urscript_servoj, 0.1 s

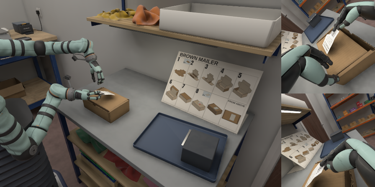R joints 14 0 -34 112 -45 -102 172, 487 -156 921, 97 -7 -23, -5 -99 10, 0, tips 9 41 102, 17 35 103, 1 45 105. L joints 77 28 -55 74 109 -79 1, 540 -35 921, -10 1 -99, -23 97 3, 26, tips 13 -20 105, 18 -59 106, 4 -59 105. Torso joints 226. Base. Camera 138 -919 1415, 54 66 -52, 77 -63 -1
servoj([0.2445, -0.0003, -0.5989, 1.9534, -0.7807, -1.7881, 3.0085]) # right
rq_move(255) # right
set_thumb([0.009, 0.041, 0.102]) # right
set_index([0.017, 0.035, 0.103]) # right
set_middle([0.001, 0.045, 0.105]) # right
servoj([1.3495, 0.4821, -0.9536, 1.2878, 1.9103, -1.3802, 0.0180]) # left
rq_move(171) # left
set_thumb([0.013, -0.020, 0.105]) # left
set_index([0.018, -0.059, 0.106]) # left
set_middle([0.004, -0.059, 0.105]) # left
set_torso([0.226])
set_base([0.000, 0.000, 0.0000])

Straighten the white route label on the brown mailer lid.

servoj([0.2176, -0.0671, -0.5506, 1.9134, -0.8631, -1.6896, 3.0064]) # right
rq_move(254) # right
set_thumb([0.016, 0.053, 0.097]) # right
set_index([0.017, 0.033, 0.101]) # right
set_middle([0.004, 0.034, 0.099]) # right
servoj([1.3951, 0.3692, -0.9711, 1.1573, 1.8673, -1.3431, 0.0312]) # left
set_thumb([0.013, -0.019, 0.105]) # left
set_index([0.017, -0.059, 0.106]) # left
